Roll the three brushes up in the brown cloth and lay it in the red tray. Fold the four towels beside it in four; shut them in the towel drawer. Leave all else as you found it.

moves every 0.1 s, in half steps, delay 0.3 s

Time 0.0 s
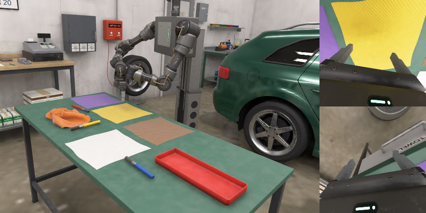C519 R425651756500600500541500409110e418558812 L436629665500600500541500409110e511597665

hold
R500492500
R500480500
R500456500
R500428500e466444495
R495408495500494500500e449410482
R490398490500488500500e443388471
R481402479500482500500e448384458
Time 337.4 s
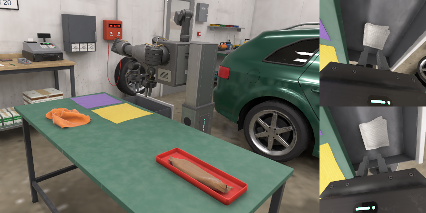C519 R481638721488598513573500568025e498540764 L458638746516597482573500568025e428544705

B500500506
B500500513
B500500521
B500500528
B500500535
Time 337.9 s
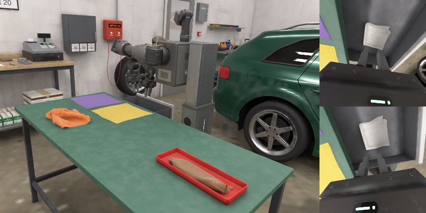C519 R480638720488598512572500569025e497540763 L457638745516597482572501570025e428545703

R500500498 L500500498 B500500542
B500500548
B500500553
B500500558
L500498498 B500500564
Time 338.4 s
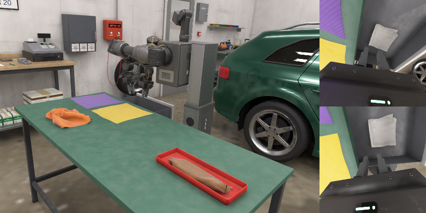C519 R474638710486598510562500578025e484540755 L447638731518597485561501579025e424545687

B500500569
R500500498 B500500573
B500500577
B500500580
B500500582
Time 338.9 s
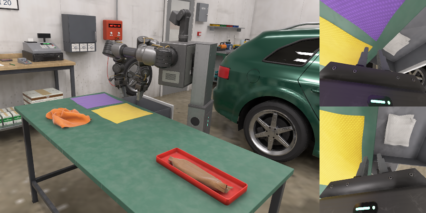C519 R466638693484598507544500590025e469540742 L435638708521597489544501590025e422544663

B500500583
B500500586
B500500588
L502500498 B500500587
B500500587
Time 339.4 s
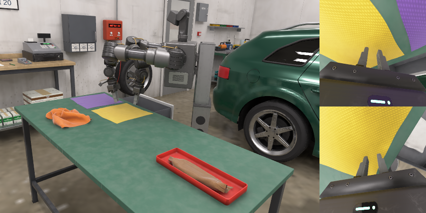C519 R462638665483598502512500599025e448540708 L428638669524597496512501599025e432544618

B500500586
B500500585
B500500583
B500500580
B500500577
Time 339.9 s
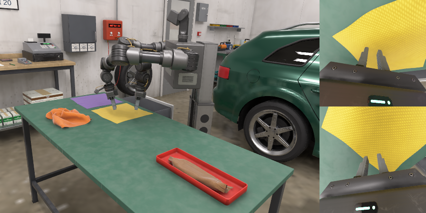C519 R466638640483598497484500599025e441540681 L433638634524597503483501599025e448544590

B500500573
B500500568
B500500562
L498500502 B500500558
B500500553
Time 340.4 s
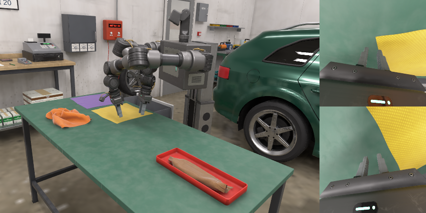C519 R477638617484598492457500590025e441540649 L447638602522597510456501590025e474544564

B500500546
B500500539
B500500533
R498498502 B500500527
L498500502 B500500520
